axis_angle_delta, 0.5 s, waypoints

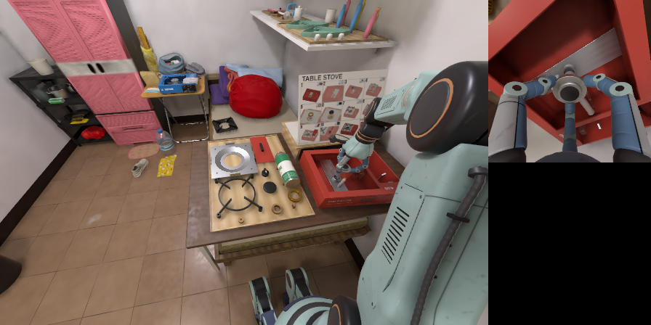R 396 -298 100, 0 1 -100, 34 -94 -1, 46, tips 0 -31 146, 27 16 146, -27 16 146. Base. Camera 58 193 610, 65 -14 -74, -21 -98 0

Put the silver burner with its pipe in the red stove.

position: -0.1 0.1 -0.9; rotation: -0.90 -0.14 -0.42 0.6; gripper: 3.2; thumb: 0.0 3.1 -1.6; index: -3.7 -2.2 -2.4; middle: 3.6 -2.3 -2.5
base: 0.0 0.0 0.0
